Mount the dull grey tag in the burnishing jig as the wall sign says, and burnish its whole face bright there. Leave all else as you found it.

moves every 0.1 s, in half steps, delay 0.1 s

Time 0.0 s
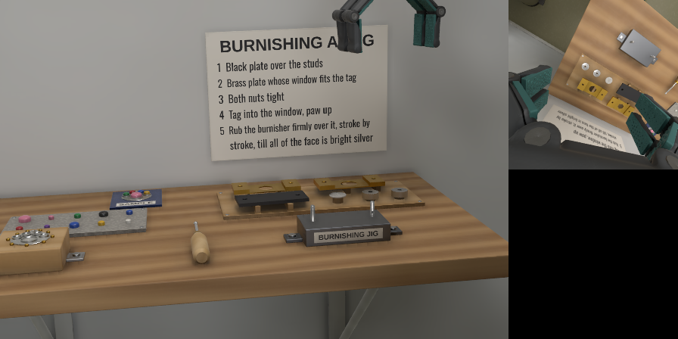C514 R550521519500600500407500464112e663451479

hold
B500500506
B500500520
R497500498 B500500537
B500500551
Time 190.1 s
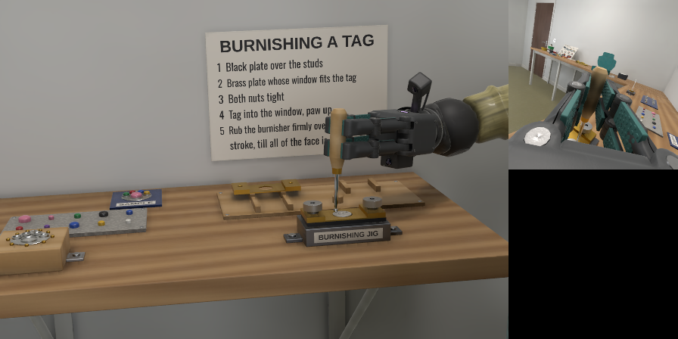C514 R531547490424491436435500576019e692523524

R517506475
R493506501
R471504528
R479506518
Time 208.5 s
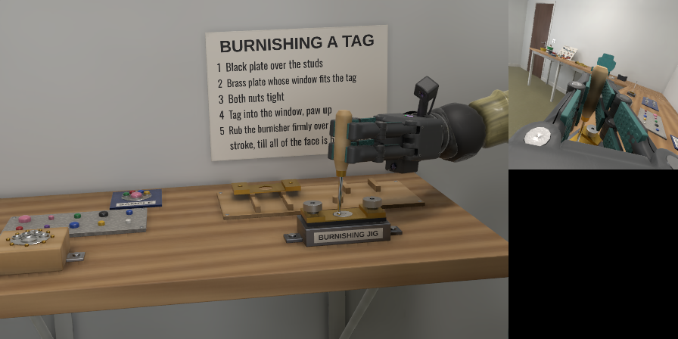C514 R532547486424490436436499577019e692523523

R494504503
R511504486
R504504496
R487504515
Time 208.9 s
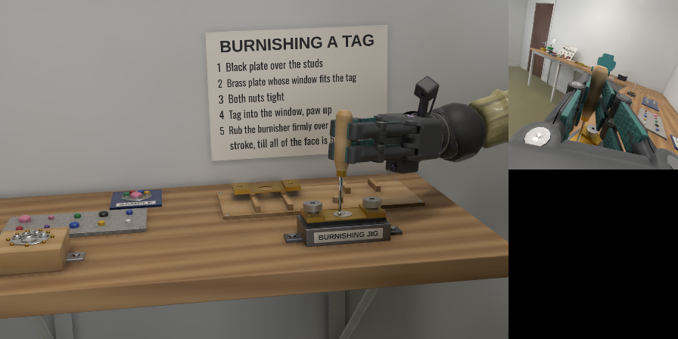C514 R532547486424490436436499577019e693523523

R496504504
R514504483
R504504496
R484504518
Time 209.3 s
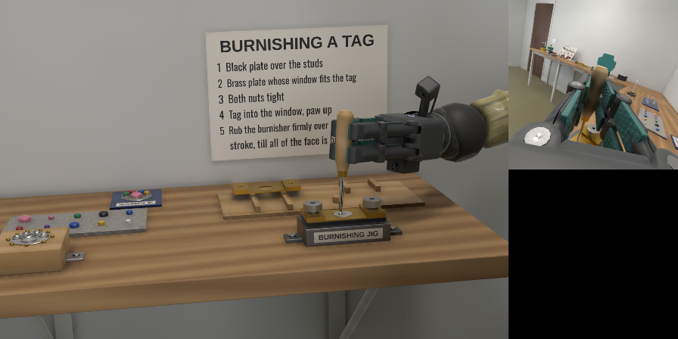C514 R532547486424490436436499577019e693523523

R487504513
R507504493e511512497
R519504482e523516492
R514504486e517506492
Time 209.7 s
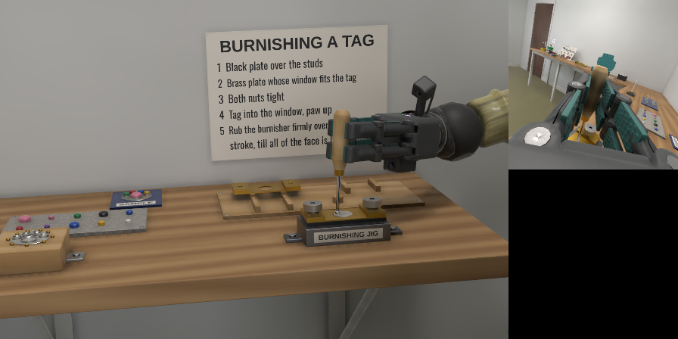C514 R532547487424490436436499577019e692523524

R493504507
R479504527
R487504515
R509504492
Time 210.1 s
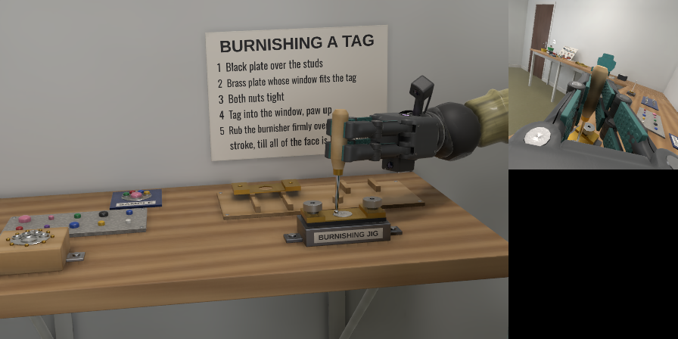C514 R530547489424490436435501576019e691523524

R521504476
R517504480
R493504507
R474504534
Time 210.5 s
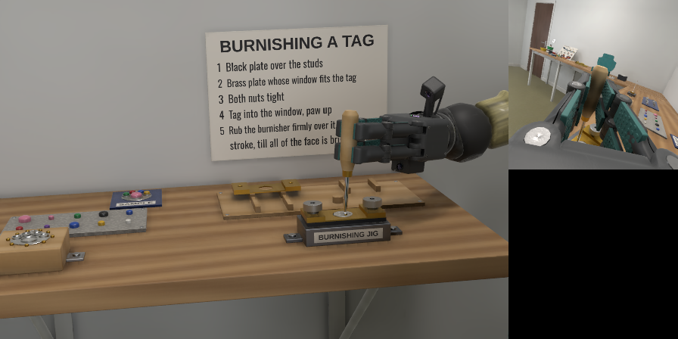C514 R533547486424490436436499577019e695524522

R486504520
R510504490
R524504473
R520504478
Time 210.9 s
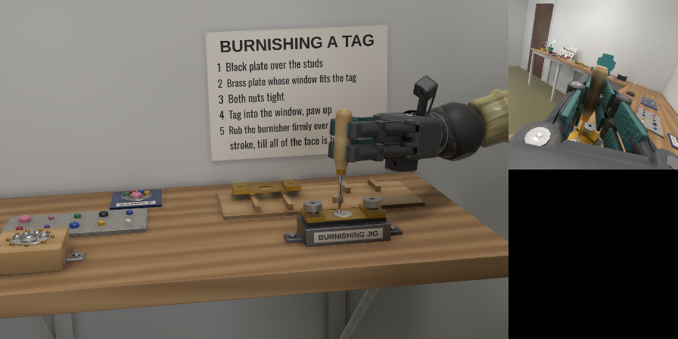C514 R533547488424490436436499577019e693523523

R493504507
R473504535
R483504522
R510504490
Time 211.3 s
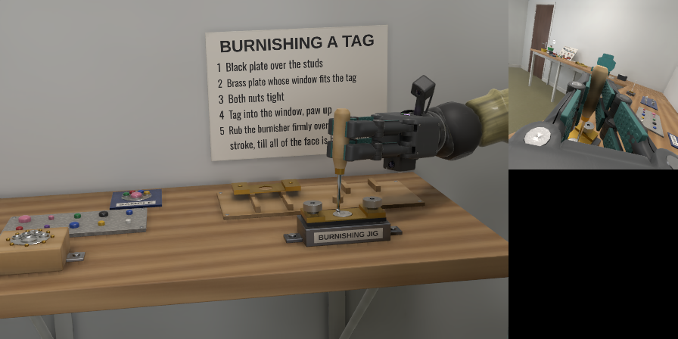C514 R531547491424489436435501576019e692523524

R526504472
R521504476
R494504508
R471504537
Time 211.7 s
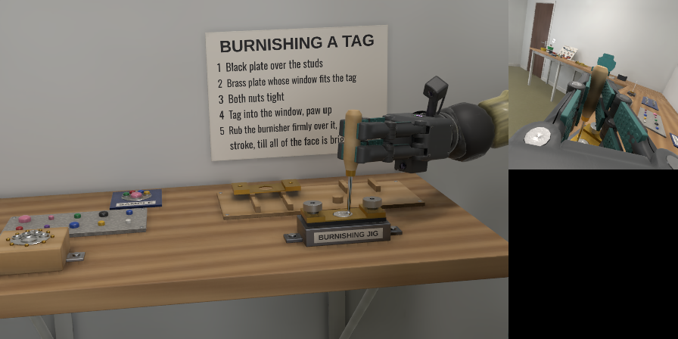C514 R535547487424490436436499577019e696524522

R483504522
R510504490
R526504472
R520504478
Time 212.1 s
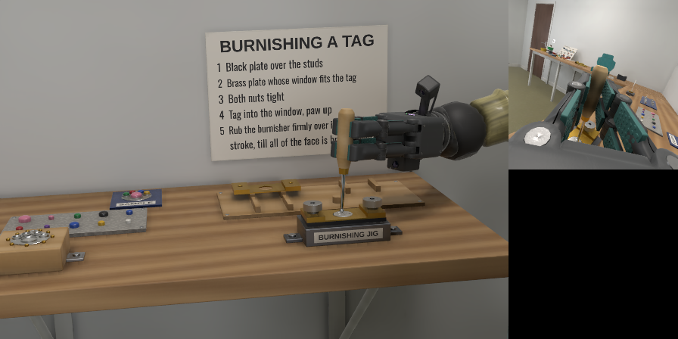C514 R534547489424490436436499577019e694523523

R494504508
R474504534
R483504522
R509504492
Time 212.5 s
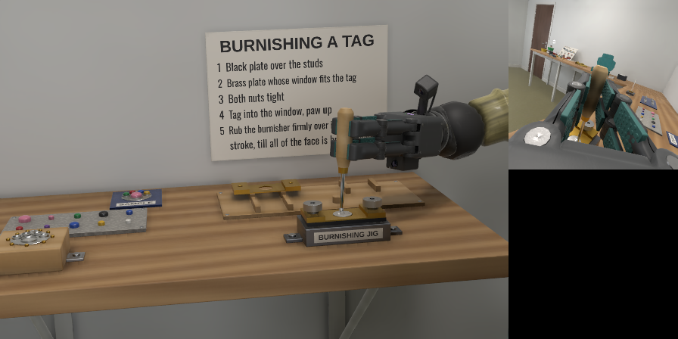C514 R532547491424490436435500576019e693523523

R523504475e528520489
R520504478e524516490
R496504507
R476504529
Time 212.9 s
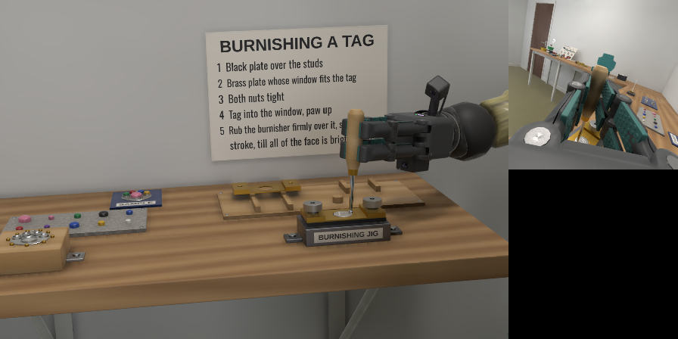C514 R536547488424490436436499577019e697525521

R483504520
R507504493
R521506479
R517506480
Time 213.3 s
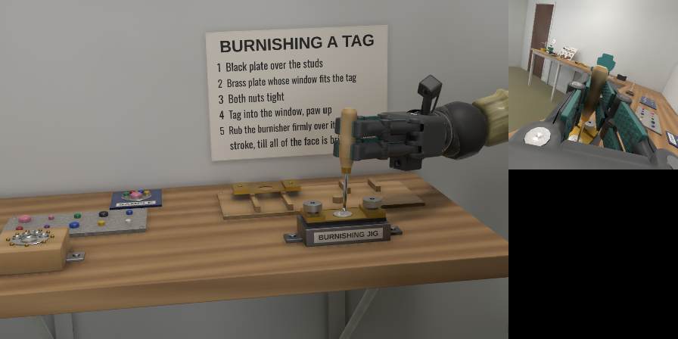C514 R534547490424490436436499577019e695524522

R497504503
R481504524
R486504517
R503504497
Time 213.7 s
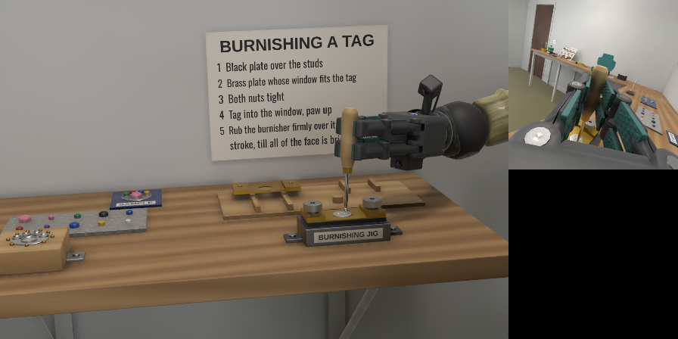C514 R533547492424490436435501576019e695524522

R514506483
R514506483
R503506497
R494504508
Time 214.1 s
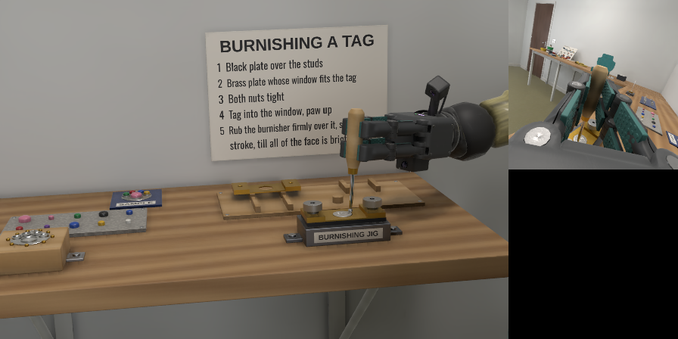C514 R536547489424489436436499577019e697525521

R493504510
hold
hold
R497486503
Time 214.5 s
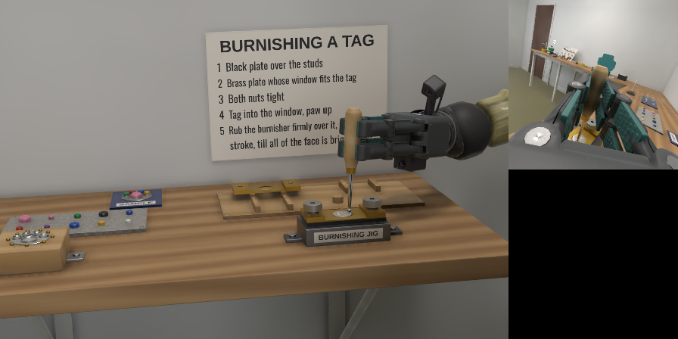C514 R535547490424489436436501576019e696524522

R493466501504500499500
R479456496509494492500
R460460491514488483500
R438474488524480476500e414410512
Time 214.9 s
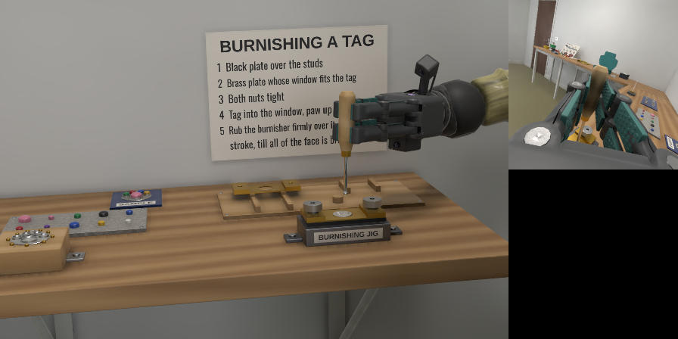C514 R532541490426496433433500574019e694519521

R424486482531474472500e385412517
R420498478536470468500e370414516
R420506472543470466500e361418507
R428512470546470469500e363410489
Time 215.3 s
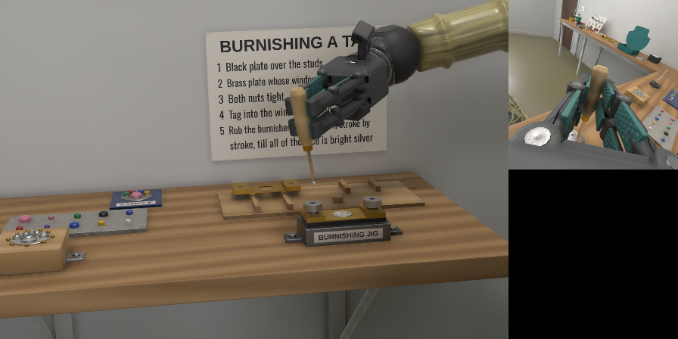C514 R516538486444529423419500559019e671499524

R439514470544470474500e366400469
R447518468548468478500e367396454
R451524467551468478500e370402439
R455530468554468481500e375408430
